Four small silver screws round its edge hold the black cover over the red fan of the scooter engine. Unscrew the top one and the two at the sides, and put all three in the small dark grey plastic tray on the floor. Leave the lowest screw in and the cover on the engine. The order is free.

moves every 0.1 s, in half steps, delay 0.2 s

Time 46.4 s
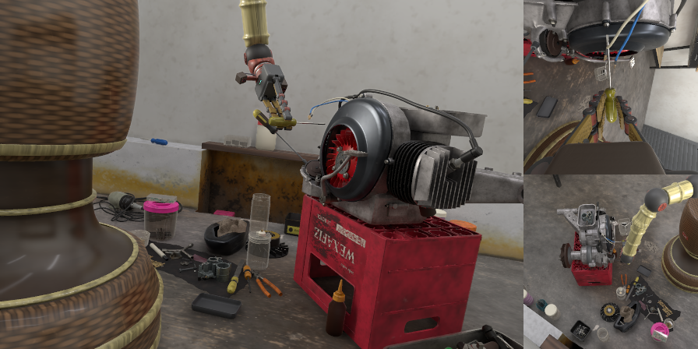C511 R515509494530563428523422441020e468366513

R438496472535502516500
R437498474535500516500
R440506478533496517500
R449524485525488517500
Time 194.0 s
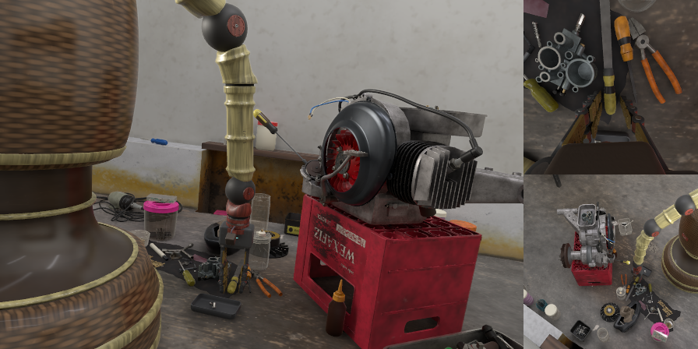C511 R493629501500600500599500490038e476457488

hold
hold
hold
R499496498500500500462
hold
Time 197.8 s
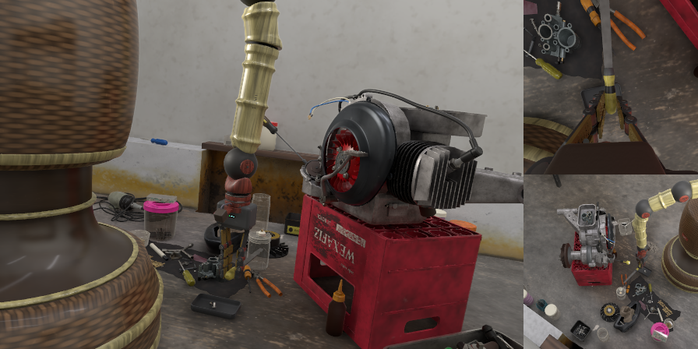C511 R493607477500600500590500456021e493433477

R503494497500536500500
R501494497502536499500
R501494497502536499500
R506494498500536500500
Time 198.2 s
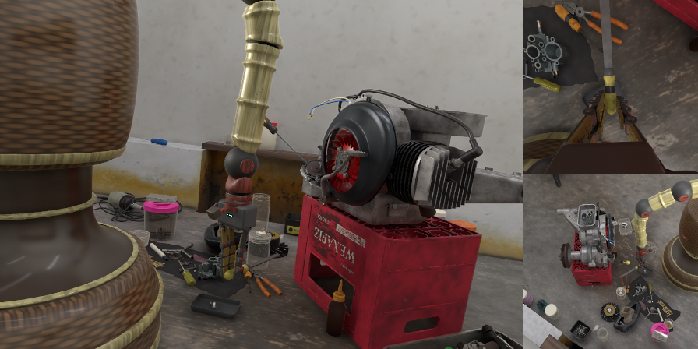C511 R493607476500600500574500433021e493432476

R513494502500536500500
R519494506500534500500
R527492510502532499500
R527492510502526499500
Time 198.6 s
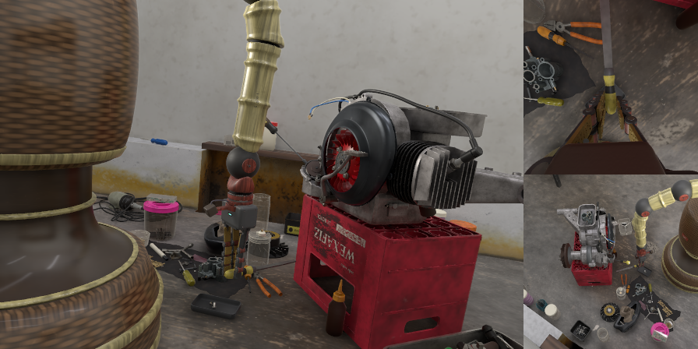C511 R495606476500600500554500416021e494432476

R519494506500518500500
R508496504500510500500
hold
hold
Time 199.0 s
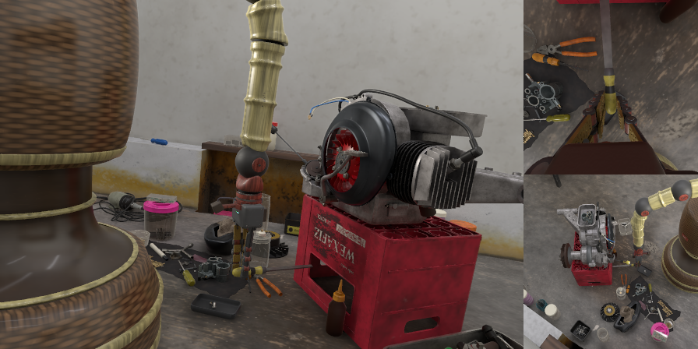C511 R500606478500600500538500408021e494432475

hold
hold
R505494503
R509494503
R512492504
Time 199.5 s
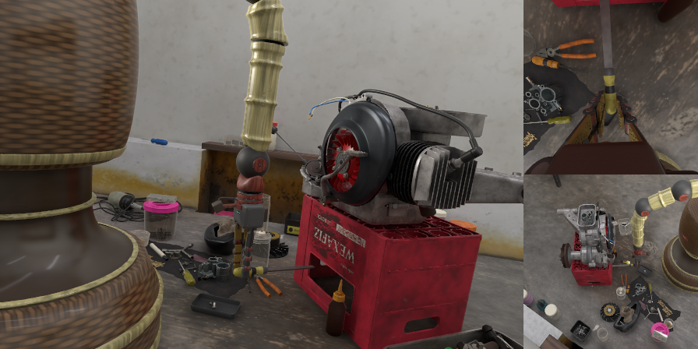C511 R500606479500600500538500407021e494432476

R509494503
R510494505
R510494505
R510494505
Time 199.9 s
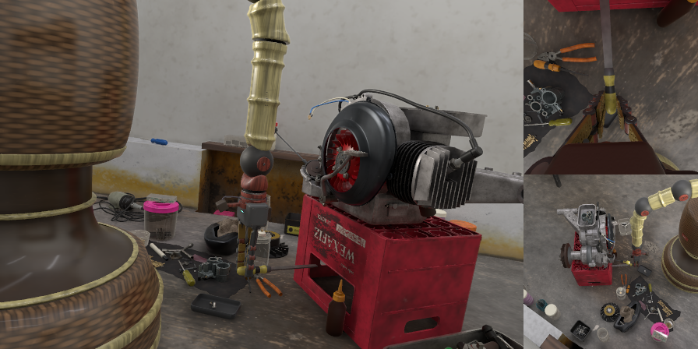C511 R503605479500600500538500407021e494431476

R509496503
R509496503
R512496504
R512496504
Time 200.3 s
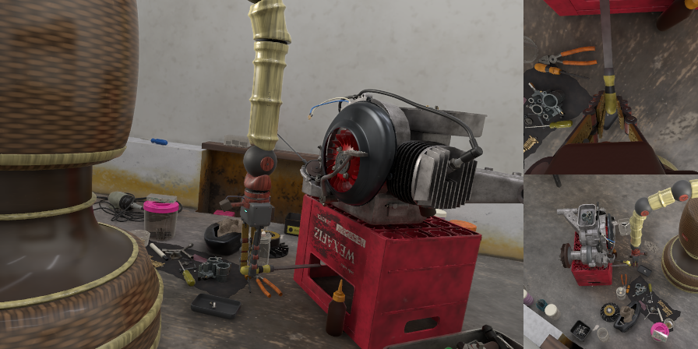C511 R505605480500600500538500407021e495431476

R510496505
R509496503
R509496503
R509496503
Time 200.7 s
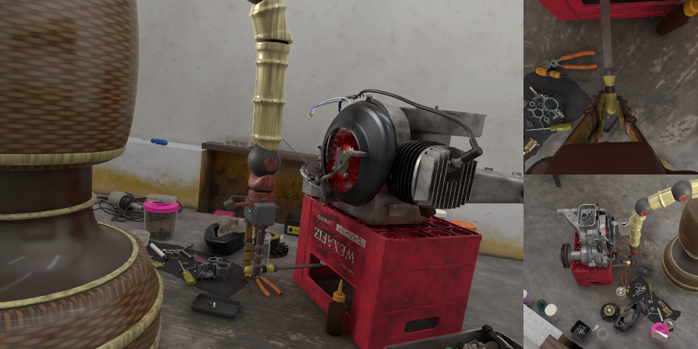C511 R508605481500600500538500407021e495432476

R510496505
R510496505
R510496505
R509496503
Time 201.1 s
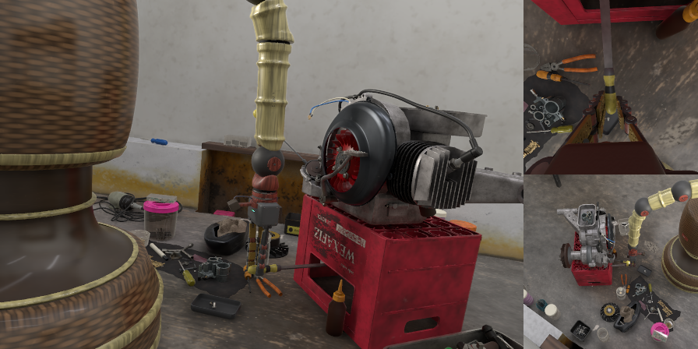C511 R510605482500600500538500407021e495432475

hold
hold
hold
R500492500
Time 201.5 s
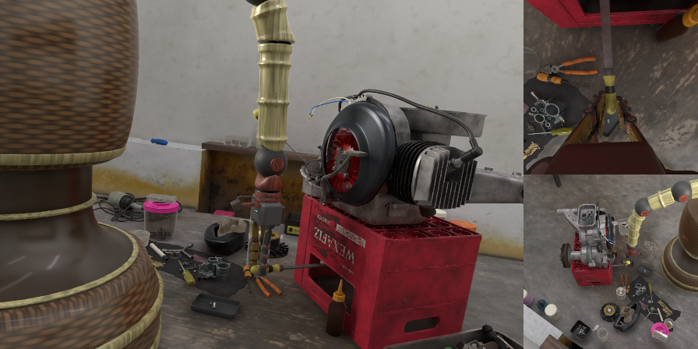C511 R511605483500600500538500407021e495432475

R500486500
R500484500
R498484501
R498486501
R500484500
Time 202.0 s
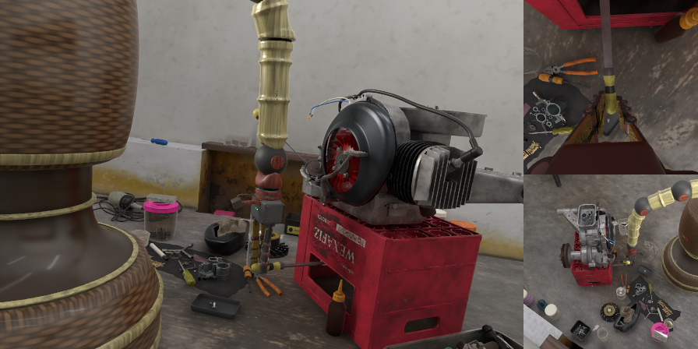C511 R511603483500600500538500407021e495430476

R498484501501500497500
R498484501504500492500
R497486499505500490500
R502484499506500485500
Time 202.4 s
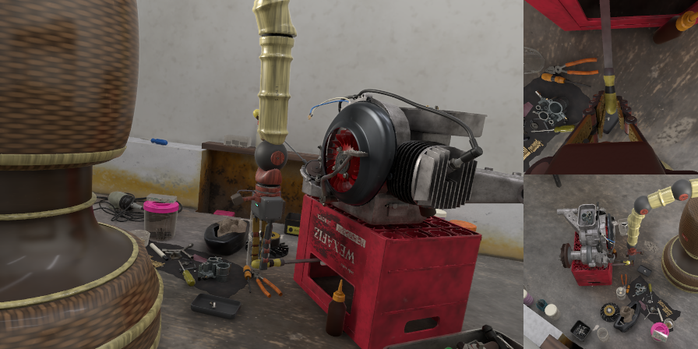C511 R511601483501600501538500407021e496427476

R502482499506500485500
R502482499506502485500
R503482501506502485500
R503482501507500483500
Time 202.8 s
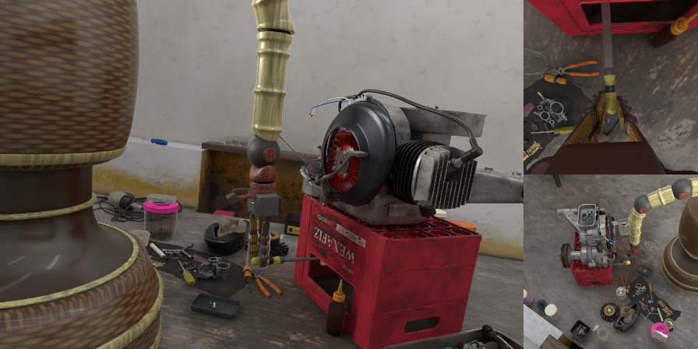C511 R511599483508600503538500408021e496425476

R500484500506500485500
R500482500506500485500
R500482500506500485500
R500484500506500485500
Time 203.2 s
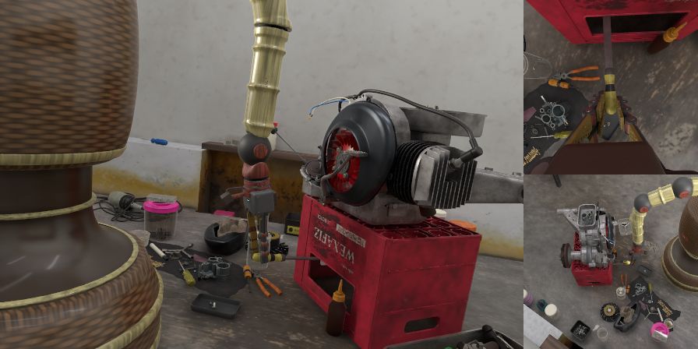C511 R511596483517598507537500407021e496422476

R500484500506500487500
R501484502504500488500
hold
R500494500
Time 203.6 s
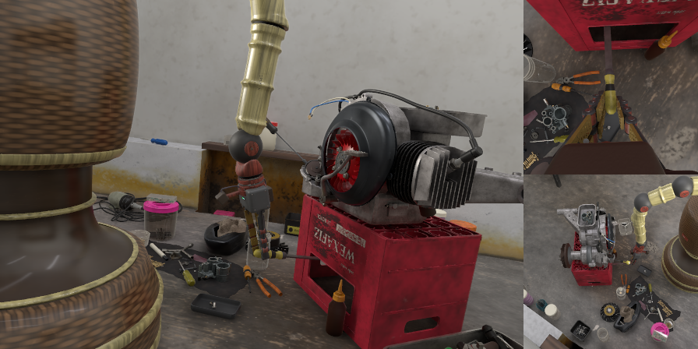C511 R511593483525596510538500407021e495421476

hold
hold
R500494500503500495500
R500490500503500491500
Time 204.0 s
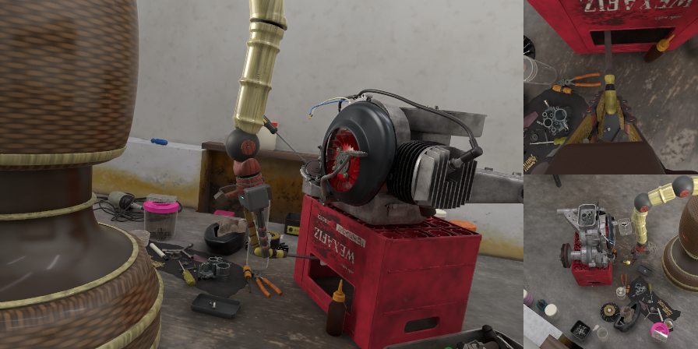C511 R511593483526596511538500407021e495421476

R500484500506500487500
R503482501506500485500
R503482501506500485500
R503482501505500484500
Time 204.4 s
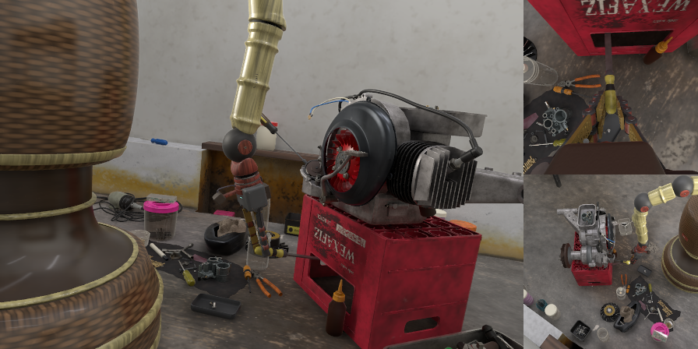C511 R511591483531594513538500407021e495421476

R503482501507500483500
R503484501508500485500
R503484501506500485500
R503484501506500485500
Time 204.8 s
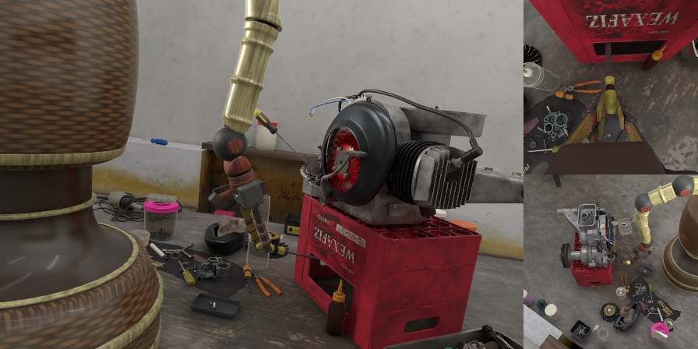C511 R512589483540590516538500407021e494422476

R503482501506500485500
R504482501506500485500
R504482501506500485500
R500488500504502488500
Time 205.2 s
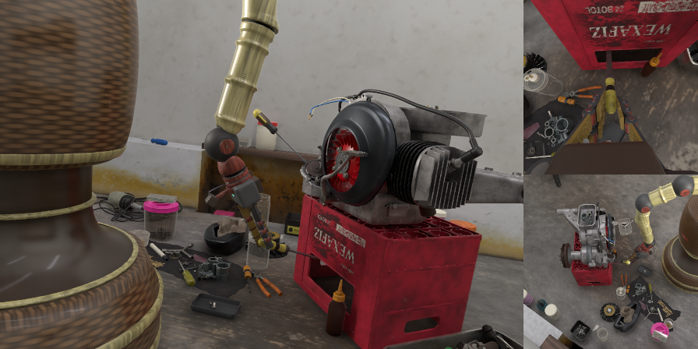C511 R513586483547586519538500407021e494423476

Re485506499
hold
hold
R503490501503500495500
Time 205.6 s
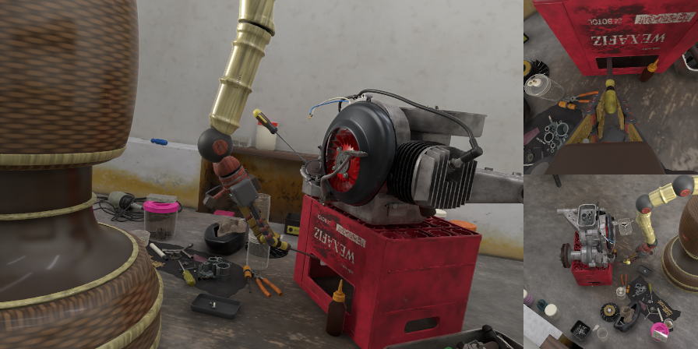C511 R513585484552583521537500407021e492424476

R503486501505500490500
hold
hold
R496498499499500498500
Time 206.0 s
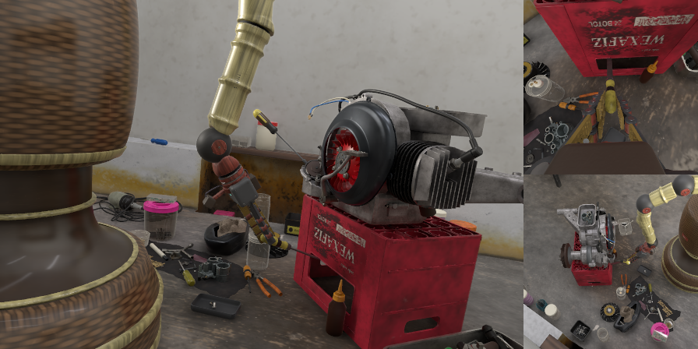C511 R513584484554581522537500407021e492424476

R491502497499500503500
R480504492497500509500
R470500487496500512500
R463492485495500510500
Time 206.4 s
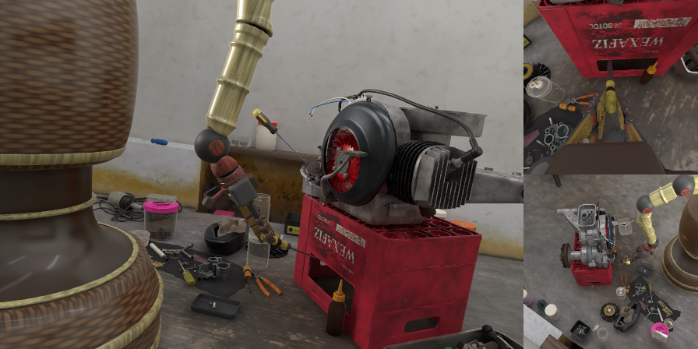C511 R512584483553582521537500407021e492424476

R457486485496500508500
R455484490500504506500
R458488499505510503500
R458496512511520501500
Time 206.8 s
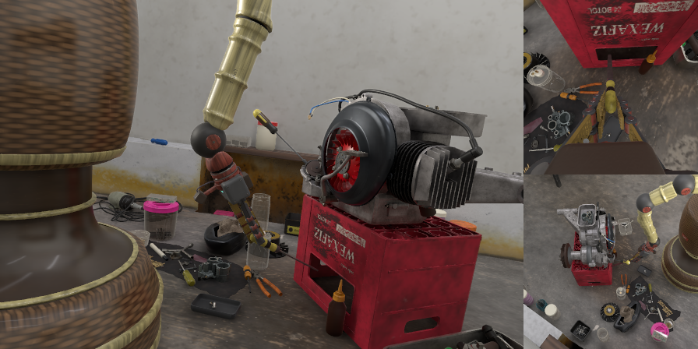C511 R504583480547586519537500407021e492420477

R462502525515526499500
R465504535516530499500
R468506538519532500500
R472504543521530499500
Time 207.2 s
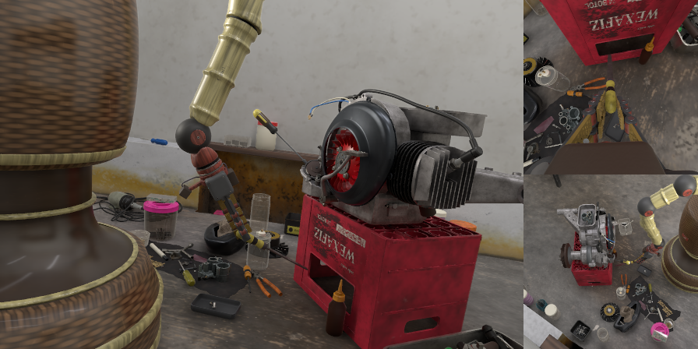C511 R496583484549585518522508403021e485424487

R475502546523530499500
R476500548523530499500
R480500547523530499500
R482498548523530499500
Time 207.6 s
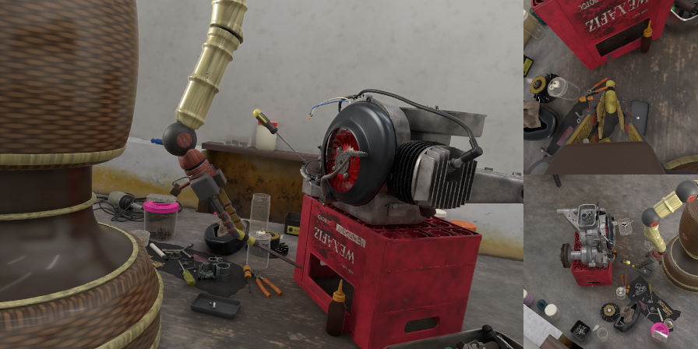C511 R490584493554582519498523403021e473427500

R485496549523530499500
R488494552523528499500
R489494550523528501500
R493492549525528500500
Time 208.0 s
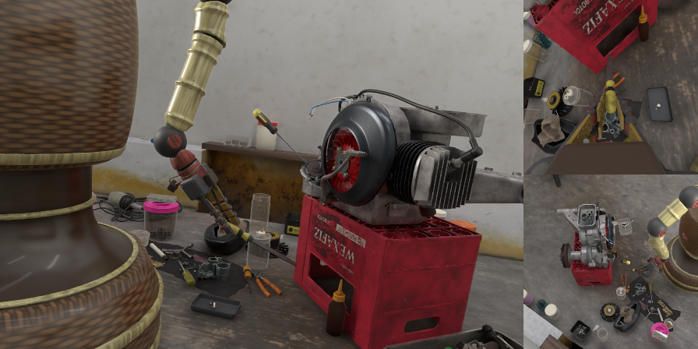C511 R487585503559579519477539411021e461429511

R495490550525528500500
R497488549525528500500
R499486549525526500500
R502486546525526500500
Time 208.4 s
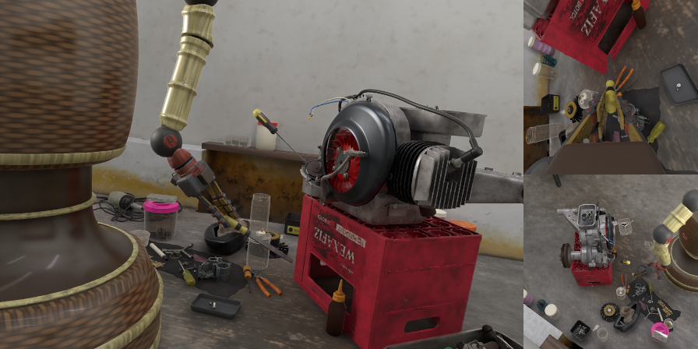C511 R485584514563575520459553426021e451429518

R504484545527526499500
R506482544528526501500
R507482542528526501500
R509480541528526501500
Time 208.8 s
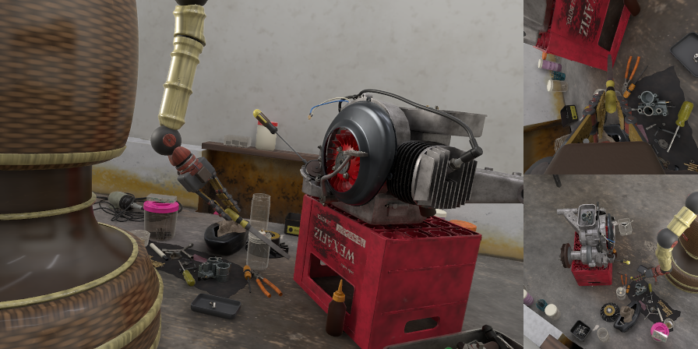C511 R486581524567571521446566447021e445428522

R508480537527526499500
R511478534527524499500
R513478532528524501500
R514478529530524503500
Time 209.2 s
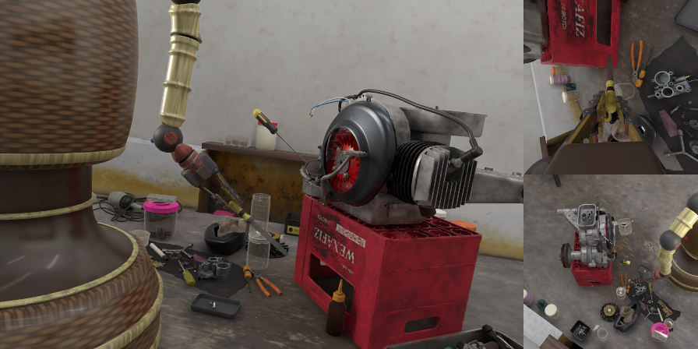C511 R488578533571567521438574473021e442426524

R515478527530524501500
R516478522530522501500
R518478522530522501500
R518478517530522503500
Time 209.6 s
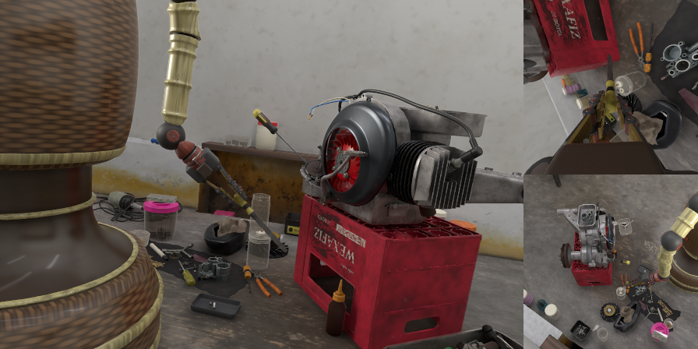C511 R491574539574564522435576501021e441425525

R520478515530522503500
R520478510530522503500
R521480508530522503500
R522482503530522503500
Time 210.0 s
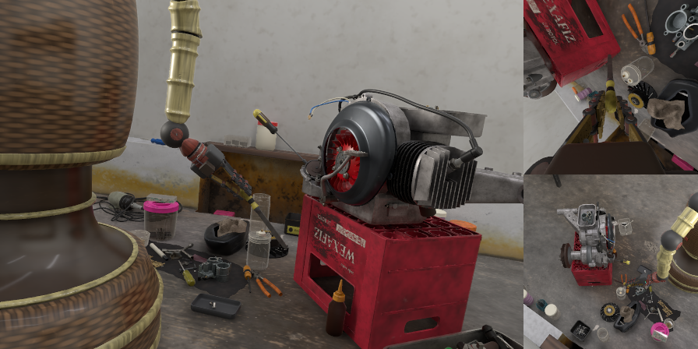C511 R495570543576560524435571528021e442423525

R523484501532522502500
R523484499532520502500
R522484497530518501500
R516490497517512501500
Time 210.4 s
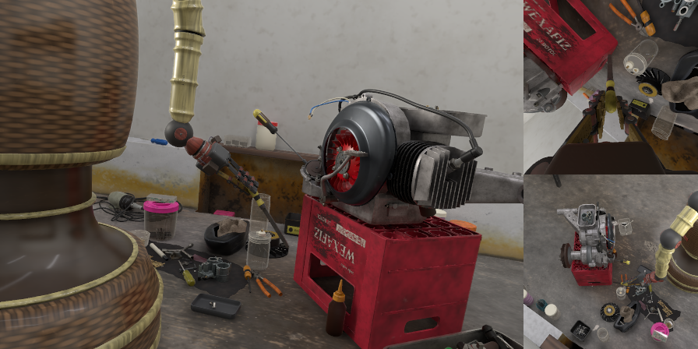C511 R500567544579556524441560554021e444423523

R505496496506504500500
R499496498
hold
R500496500500500500500
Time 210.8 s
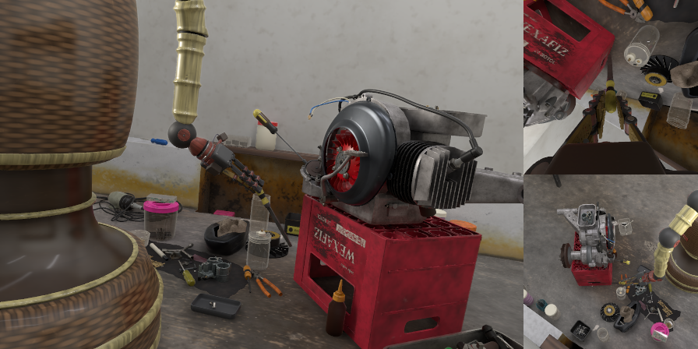C511 R502566543580554525445553564021e445424522

R500496500
R505494496507504502500
R516492492520512502500
R523492488528518503500
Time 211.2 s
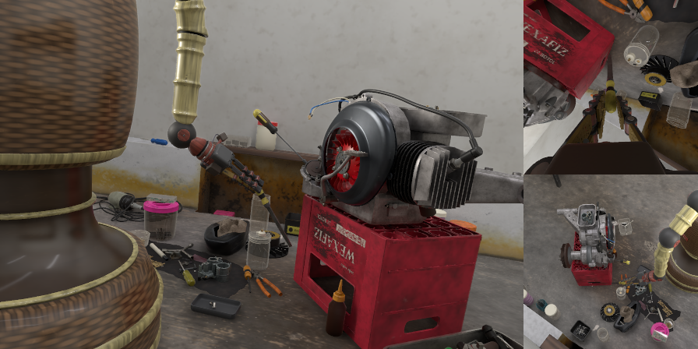C511 R503566543580554525445551566021e445424522

R525492486531518505500
R521492487526514502500
R513496489517510501500
R506498492511506501500
